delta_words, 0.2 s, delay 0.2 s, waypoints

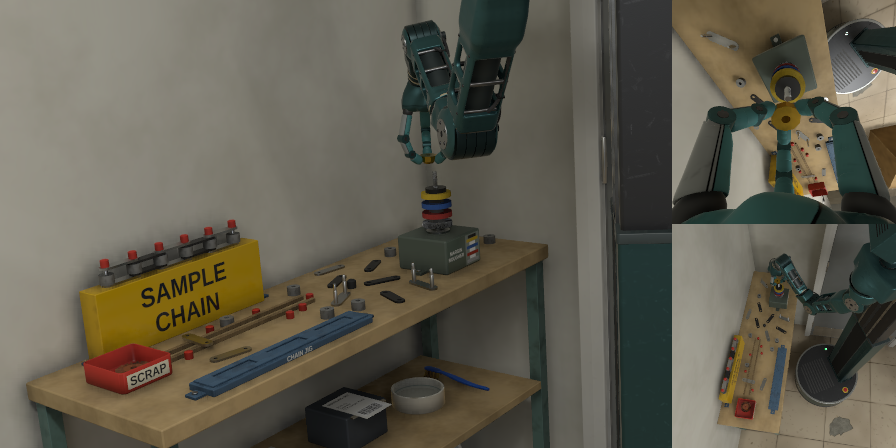R 153 345 1975, 0 100 1, -5 1 -100, 26, tips 0 -20 151, 20 11 152, -19 11 151. Base. Camera 571, -2 23 97, 100 8 0

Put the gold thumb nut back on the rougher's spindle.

R right 10 down 11 tipaway 0 open 4t500535476i455474456m543478463 B500500500
